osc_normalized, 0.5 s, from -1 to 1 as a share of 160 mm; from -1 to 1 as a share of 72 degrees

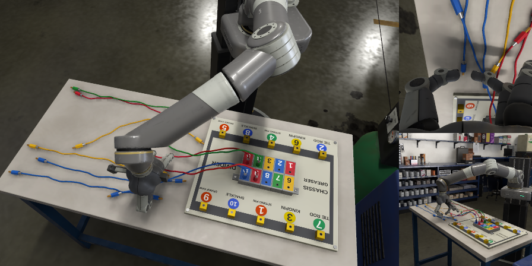R 509 -471 45, -5 2 -100, -91 42 6, 22, tips 0 -24 158, 30 124 158, 0 22 160, -30 124 157. Base. Camera 910 -408 919, -55 12 -83, 22 97 0

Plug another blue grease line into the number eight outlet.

[0.011, 0.009, -0.216, -0.001, -0.005, -0.013, 0.71, 0.000, 0.000, 0.000, 0.000, 0.000, 0.000, 0.000, 0.000, 0.000, 0.000, 0.000, 0.000, 0.000, 0.000, 0.000]
